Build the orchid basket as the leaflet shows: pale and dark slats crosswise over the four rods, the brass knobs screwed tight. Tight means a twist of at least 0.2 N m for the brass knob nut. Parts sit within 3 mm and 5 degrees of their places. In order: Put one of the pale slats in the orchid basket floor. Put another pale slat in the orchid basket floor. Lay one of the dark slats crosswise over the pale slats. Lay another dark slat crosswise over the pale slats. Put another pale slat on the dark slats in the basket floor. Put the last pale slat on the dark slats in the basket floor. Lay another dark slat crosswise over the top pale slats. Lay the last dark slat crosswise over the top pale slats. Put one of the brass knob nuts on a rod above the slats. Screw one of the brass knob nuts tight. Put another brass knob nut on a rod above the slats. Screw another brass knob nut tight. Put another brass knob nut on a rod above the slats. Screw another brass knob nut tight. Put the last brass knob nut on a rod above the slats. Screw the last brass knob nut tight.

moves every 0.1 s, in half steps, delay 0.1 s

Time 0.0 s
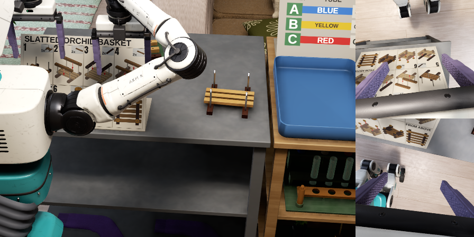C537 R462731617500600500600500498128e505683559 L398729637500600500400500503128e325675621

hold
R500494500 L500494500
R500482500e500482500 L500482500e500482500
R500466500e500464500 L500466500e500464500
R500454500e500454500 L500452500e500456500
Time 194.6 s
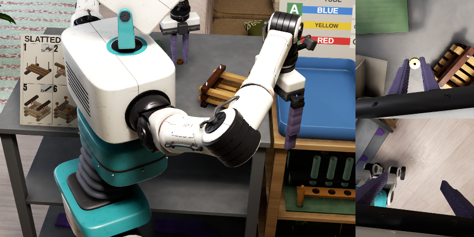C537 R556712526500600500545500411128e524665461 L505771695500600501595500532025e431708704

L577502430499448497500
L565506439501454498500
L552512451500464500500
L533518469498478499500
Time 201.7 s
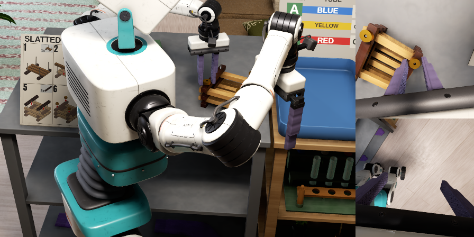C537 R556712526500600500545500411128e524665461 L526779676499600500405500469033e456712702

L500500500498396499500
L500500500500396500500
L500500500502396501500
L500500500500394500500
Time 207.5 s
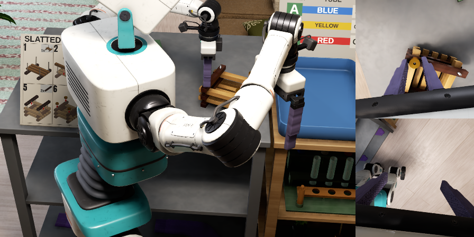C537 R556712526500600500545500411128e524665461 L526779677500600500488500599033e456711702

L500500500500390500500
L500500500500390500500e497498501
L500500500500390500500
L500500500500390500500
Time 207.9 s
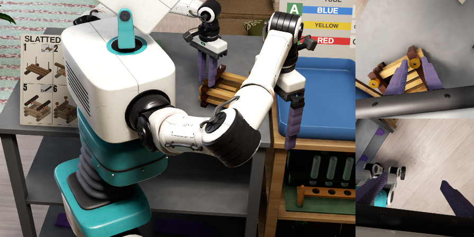C537 R556712526500600500545500411128e524665461 L526779677500600500425500566033e456711702

L500500500500390500500
L500500500500390500500
L500500500498390499500e500498500
L501500498498390499500
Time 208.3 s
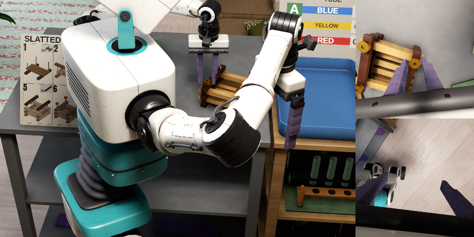C537 R556712526500600500545500411128e524665461 L526779677500600500401500490033e456712702

L500500500500390500500
L500500500500390500500
L500500500500390500500
L500500500500390500500
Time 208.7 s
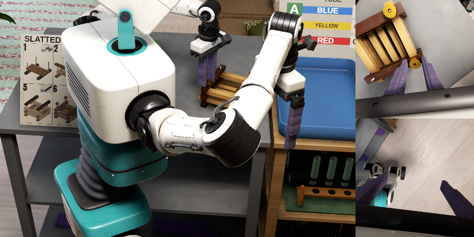C537 R556712526500600500545500411128e524665461 L526779676500600500440500420033e456712702

L500500500500390500500
L500500500500390500500e500498500
L500500500500390500500
L500500500500390500500
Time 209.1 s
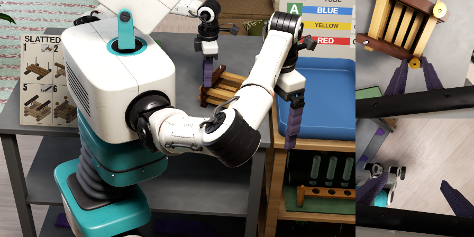C537 R556712526500600500545500411128e524665461 L526779677500600500529500404033e455712702

L500500500500390500500
L500500500500390500500
L500500500500390500500e500500500
L500500500500390500500
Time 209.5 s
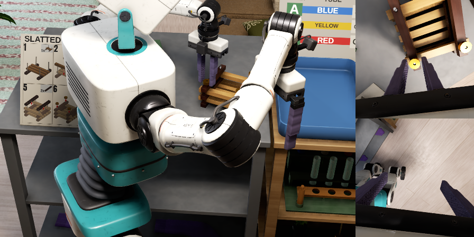C537 R556712526500600500545500411128e524665461 L526779677501600500585499448033e455713702

L500500500500390500500
L498502499499390502500
L500500500499398502500
L500500500500436500500e504496499
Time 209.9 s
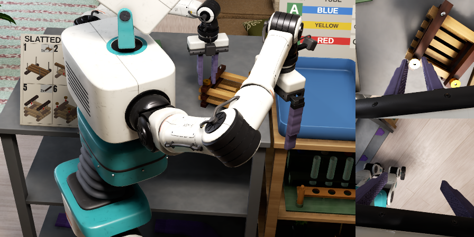C537 R556712526500600500545500411128e524665461 L526779676500600500596500528033e455714702

L500500500500476500500
hold
L500500500500500500467
hold
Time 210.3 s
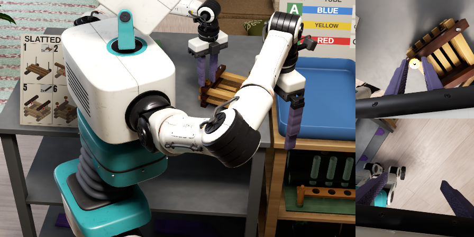C537 R556712526500600500545500411128e524665461 L526779677500600500584500554033e455714702

hold
hold
hold
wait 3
L500500500500548500500
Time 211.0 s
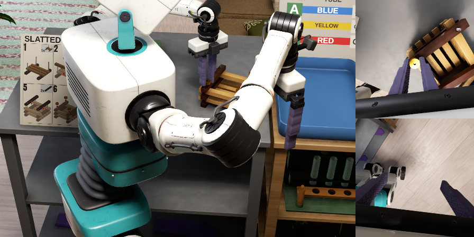C537 R556712526500600500545500411128e524665461 L526779676500600500584500554023e455714702

L500500500500594500500
L500500500500608500500
L500500500500608500500
L500500500500610500500
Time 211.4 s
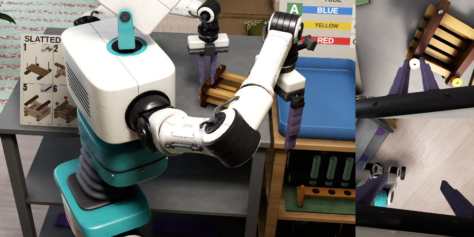C537 R556712526500600500545500411128e524665461 L526779676500600500600500503023e455714702

L500500500500612500500e497492501
L500500500500612500500
L500500500500610500500
L502500501500610500500
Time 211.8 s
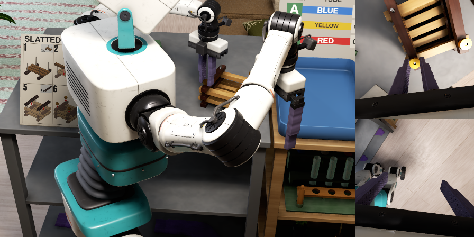C537 R556712526500600500545500411128e524665461 L526779676500600500569500428023e455712702

L502500501500610500500
L502500501500610500500
L500500500500610500500
L500500500500610500500e502492501
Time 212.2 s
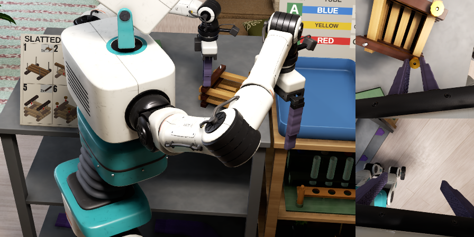C537 R556712526500600500545500411128e524665461 L526779677500600500483500401023e456713702

L501500498500610500500
L501500498500610500500
L501500498500612500500
L500500500500612500500
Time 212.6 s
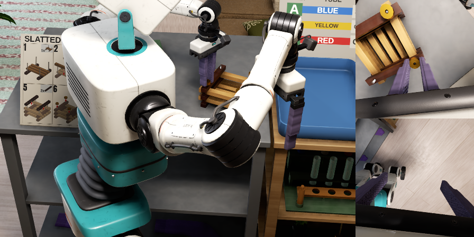C537 R556712526500600500545500411128e524665461 L526779677500600500416500446023e456712702

L500500500500610500500
L500500500500610500500e497492501
L500500500500610500500
L500500500500610500500
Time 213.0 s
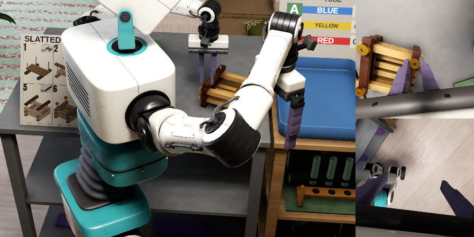C537 R556712526500600500545500411128e524665461 L526779677500600500401500516023e456711702

L500500500500610500500
L500500500500610500500
L500500500500610500500
L500500500500612500500
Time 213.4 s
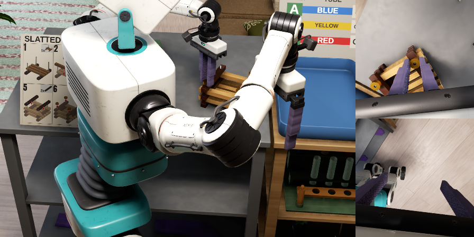C537 R556712526500600500545500411128e524665461 L526779676500600500445500583023e456711702

L500500500500604500510
L500500500500564500500
L500500500500522500500
hold
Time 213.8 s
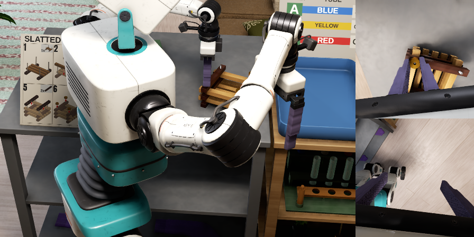C537 R556712526500600500545500411128e524665461 L526779676500600500511500599023e456711702

L500500500500492500500
L500500500500456500500e497494501
L500500500500418500500
L500500500500400500500
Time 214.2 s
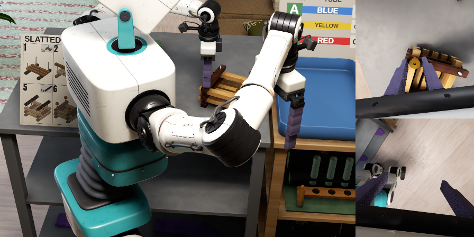C537 R556712526500600500545500411128e524665461 L526779677500600500490500599033e456710702

L500502500500396500500
L500500500500396500500
L500498500498396499500
L500500500498396499500e497498501
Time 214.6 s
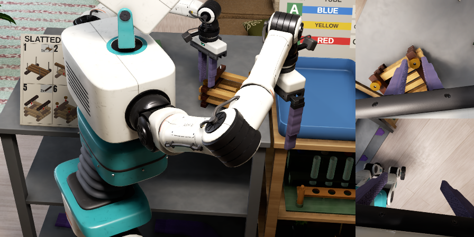C537 R556712526500600500545500411128e524665461 L526779676500600501429499571033e456711702

L498502499500394500500
L500500500500396500500
L500498500500396500500
L500500500500396500500
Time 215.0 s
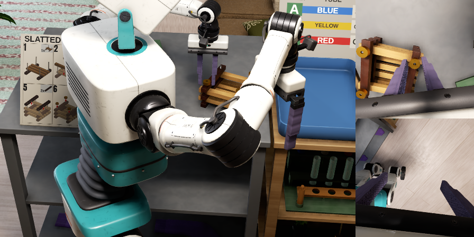C537 R556712526500600500545500411128e524665461 L526779676500600500400500500033e456711702

L500500500500396500500
L500500500498396499500e500496500
L500500500498396499500
L500500500500396500500
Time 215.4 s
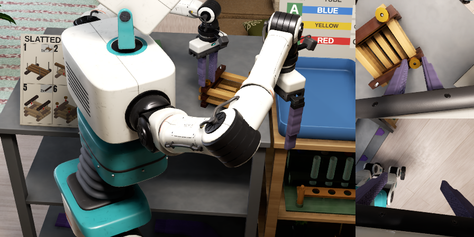C537 R556712526500600500545500411128e524665461 L526779676500600500429500429033e456712702

L500500500500396500500
L500500500500396500500
L500500500500396500500
L500500500500396500500
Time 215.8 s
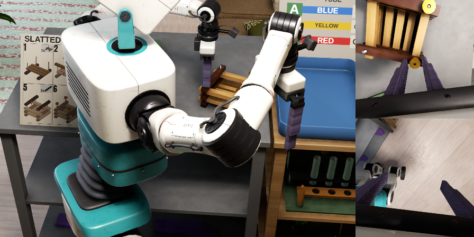C537 R556712526500600500545500411128e524665461 L526779677500600500500500400033e455712702

L500500500500396500500e500500500
L500500500500396500500
L500500500500396500500
L500500500500396500500
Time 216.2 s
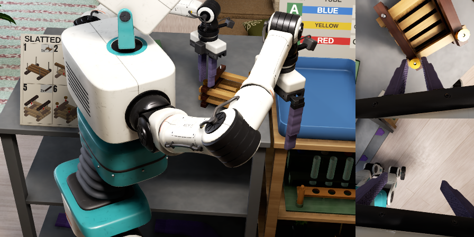C537 R556712526500600500545500411128e524665461 L526779677500600500571500429033e455713702

L500500500500396500500e500498500
L500500500500396500500
L500500500500396500500
L500502500499396502500
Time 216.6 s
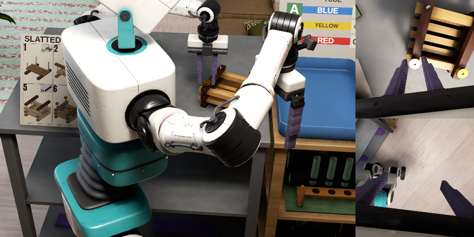C537 R556712526500600500545500411128e524665461 L526779677501600500600499500033e455713702

L500500500499402502500
L500500500500438500500
L500500500
hold
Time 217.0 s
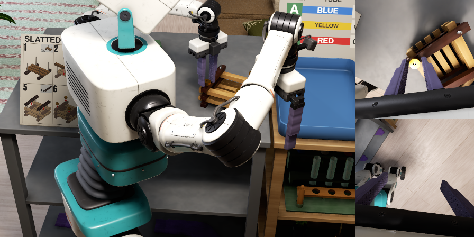C537 R556712526500600500545500411128e524665461 L526779677500600500579500561033e455714702

L500500500500500500467
hold
hold
hold
hold
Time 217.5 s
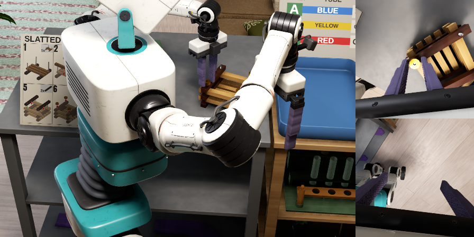C537 R556712526500600500545500411128e524665461 L526779676500600500578500562024e455714702

hold
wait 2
L500500500500544500500
L500500500500588500500
L500500500500604500500e502492501
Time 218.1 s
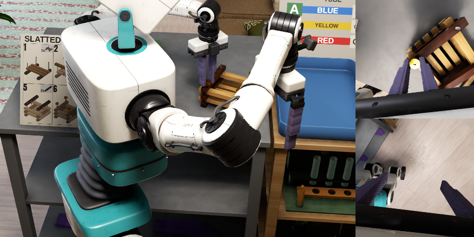C537 R556712526500600500545500411128e524665461 L526779677500600500590500543023e455714702

L500500500500604500500
L500500500500604500500
L500500500500604500500
L500500500500604500500
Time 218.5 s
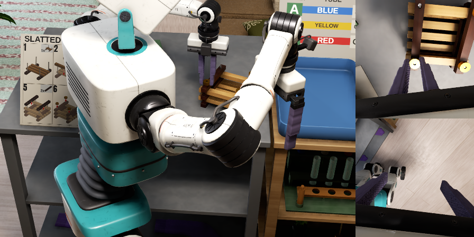C537 R556712526500600500545500411128e524665461 L526779677500600500594500467023e455713702

L500500500500604500500
L500500500500604500500e502490501
L500500500500604500500
L500500500500604500500
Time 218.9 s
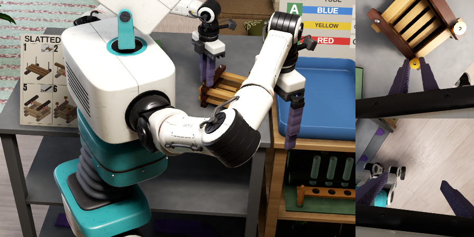C537 R556712526500600500545500411128e524665461 L526779676500600500534500406023e456712702

L500500500500604500500
L500500500500604500500
L500500500500604500500
L500500500500604500500
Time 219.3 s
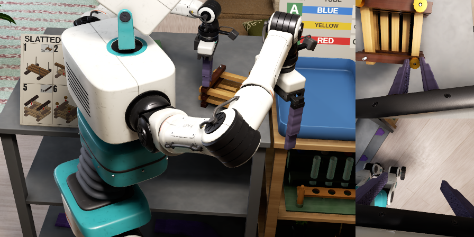C537 R556712526500600500545500411128e524665461 L526779676500600500467500406023e456712702

L500500500500604500500
L500500500500604500500e497494501
L500500500500606500500
L500500500500606500500
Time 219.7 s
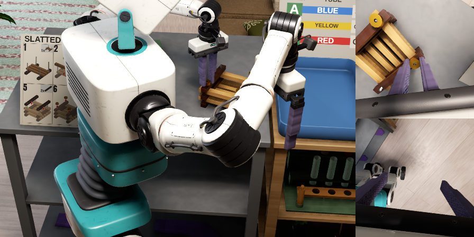C537 R556712526500600500545500411128e524665461 L526780676500600500410500456023e456712702

L500500500500604500500
L500500500500604500500
L500500500500604500500
L500500500500604500500e497494501
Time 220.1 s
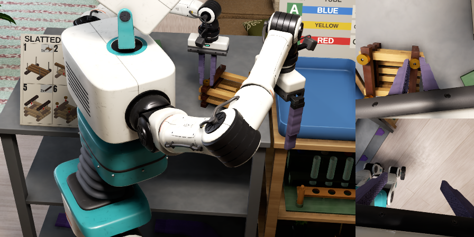C537 R556712526500600500545500411128e524665461 L526780676500600500409500542023e456712702

L500500500500604500500
L500500500500604500500
L500500500500604500500
L500500500500604500500
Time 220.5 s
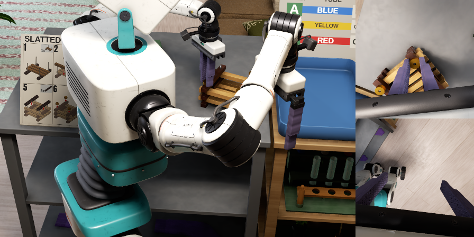C537 R556712526500600500545500411128e524665461 L526780676500600500457500590023e456711702

L500500500500598500510
L500500500500560500500
L500500500500522500500
hold
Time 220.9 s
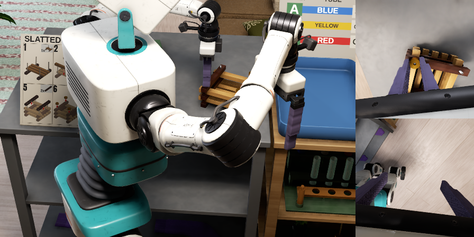C537 R556712526500600500545500411128e524665461 L526780676500600500511500599023e456711702

hold
hold
L500500500500492500500
L500500500500456500500e504494499
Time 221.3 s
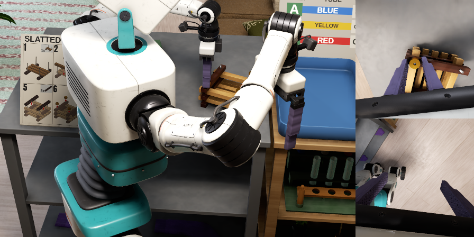C537 R556712526500600500545500411128e524665461 L526780676500600500511500599033e456711702

L500500500500416500500
L500500500500398500500
L500500500500396500500
L500500500500396500500
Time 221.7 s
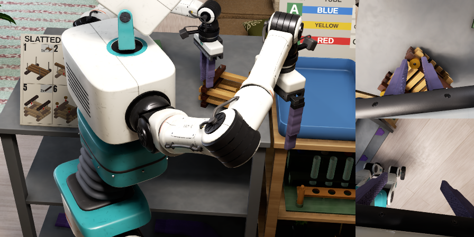C537 R556712526500600500545500411128e524665461 L526780676500600500452499588033e456711702

L500500500498396499500
L500500500498396499500e500496500
L500500500500396500500
L500500500500396500500
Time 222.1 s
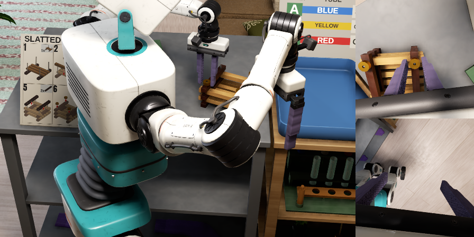C537 R556712526500600500545500411128e524665461 L526780677500600500404500528033e456711702

L500500500500396500500
L500500500500396500500
L500500500500396500500
L500500500500396500500
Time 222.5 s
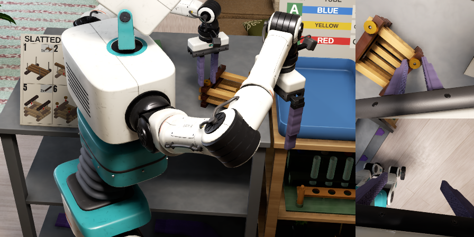C537 R556712526500600500545500411128e524665461 L526780676500600500412500452033e456712702

L500500500500396500500
L500500500500396500500e500498500
L500500500500396500500
L500500500500396500500
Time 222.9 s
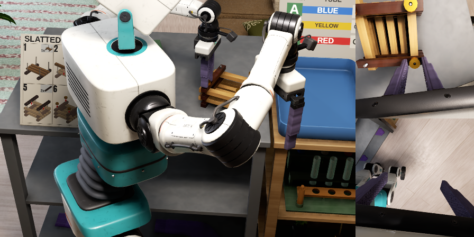C537 R556712526500600500545500411128e524665461 L526780676500600500471500404033e456712702

L500500500500396500500
L500500500500396500500
L500500500500396500500
L500500500500396500500e500498500
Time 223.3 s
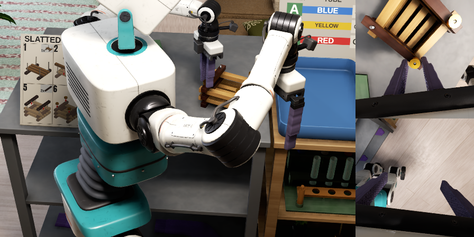C537 R556712526500600500545500411128e524665461 L526780676500600500548500412033e456713702

L500500500500396500500
L500500500500396500500
L500500500500396500500
L500500500500396500500
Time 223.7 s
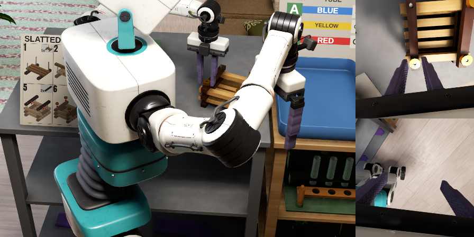C537 R556712526500600500545500411128e524665461 L526780676500600500596500471033e455713702

L500500500500396500500
L500500500500396500500e503500499
L500500500500402500500
L500500500500440500500
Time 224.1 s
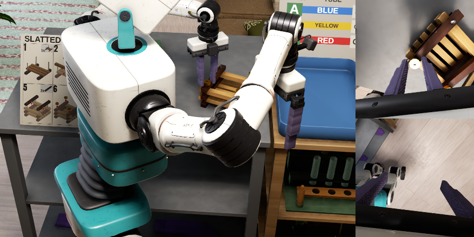C537 R556712526500600500545500411128e524665461 L526779677501600500588499547033e455714702

L500500500499480502500
hold
L500500500500500500467
hold
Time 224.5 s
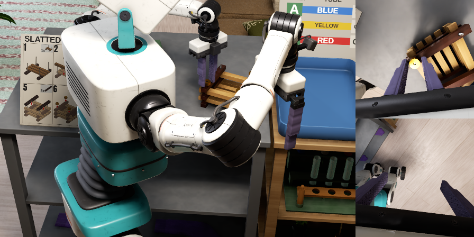C537 R556712526500600500545500411128e524665461 L526780677500600500579500562033e456714702

hold
hold
hold
hold
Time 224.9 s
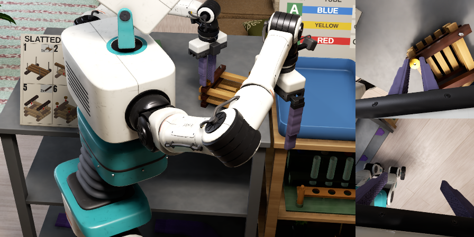C537 R556712526500600500545500411128e524665461 L526780677500600500578500562023e455714702

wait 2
L500504500500520500500
L500510500500558500500
L500516500500584500500
L500518500500592500500
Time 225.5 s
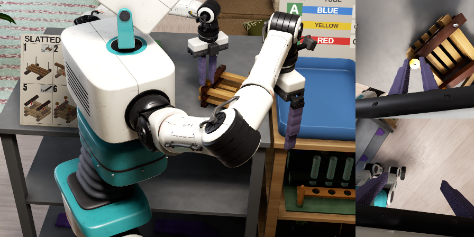C537 R555712526500600500545500411128e524665461 L526780677500600500592500538023e455714702

L500520500500592500500
L500518500500592500500
L500518500500592500500
L500518500500594500500
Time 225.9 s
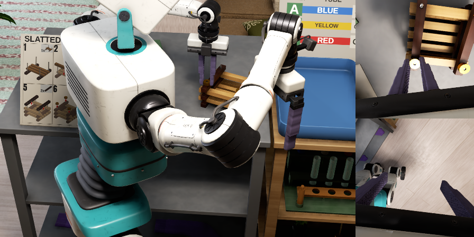C537 R555712526500600500545500411128e524665461 L526780677500600500596500471023e455714702

L500518500500594500500
L500518500500592500500
L500518500500592500500
L500520500500594500500
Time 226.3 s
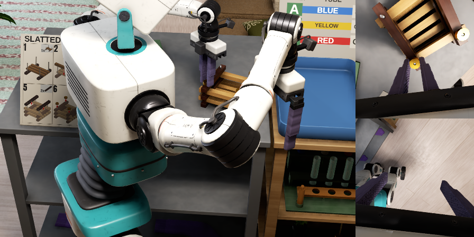C537 R555712526500600500545500411128e524665461 L526780677500600500555500417023e455714702

L500518500500594500500
L500518500500594500500
L500518500500592500500
L500518500500592500500
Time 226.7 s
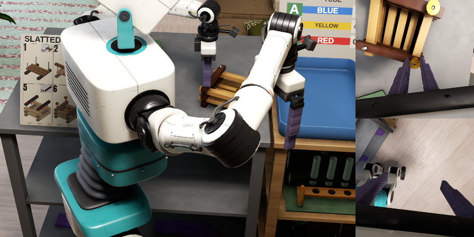C537 R555712526500600500545500411128e524665461 L526780676501600500489500401023e455714702

L500518500500594500500
L500518500499594502500
L500518500499592502500
L500518500500592500500
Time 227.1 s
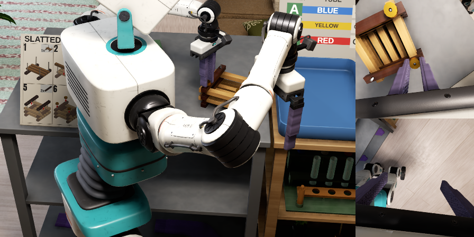C537 R555712526500600500545500411128e524665461 L526780676500600500428500431023e456714702

L500518500500594500500
L500518500500594500500
L500518500500594500500
L500520500500594500500
